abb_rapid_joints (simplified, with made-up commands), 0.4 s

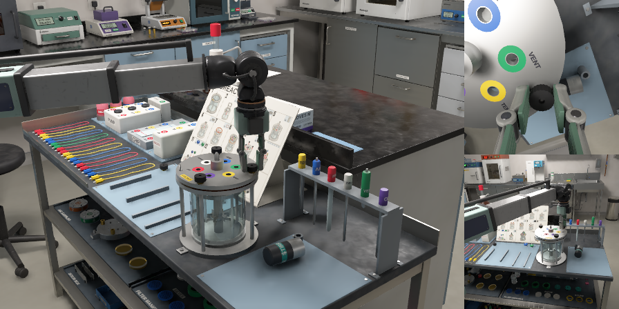R joints 34 94 170 170 0 -94 81, 714 -442 996, 0 0 -100, 91 -41 0, 25. Torso joints 681. Base. Camera -19 -1361 1501, 55 75 -38, 80 -60 -2
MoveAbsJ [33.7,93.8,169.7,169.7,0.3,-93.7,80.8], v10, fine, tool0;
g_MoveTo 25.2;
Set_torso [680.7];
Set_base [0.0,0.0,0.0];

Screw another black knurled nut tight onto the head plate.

MoveAbsJ [33.8,93.8,169.8,169.8,0.1,-93.5,143.4], v10, fine, tool0;
g_MoveTo 0.3;
